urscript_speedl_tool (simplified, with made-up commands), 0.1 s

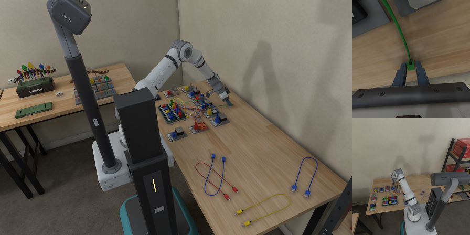R 294 891 1325, 51 86 5, -11 0 99, 20. Base. Camera 910, -4 60 80, 100 7 0

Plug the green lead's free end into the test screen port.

speedl(in_tool([0.000, 0.000, 0.000, 0.00, 0.00, 0.00]), a=5)
rq_move(255)
set_base([0.000, 0.000, 0.00])
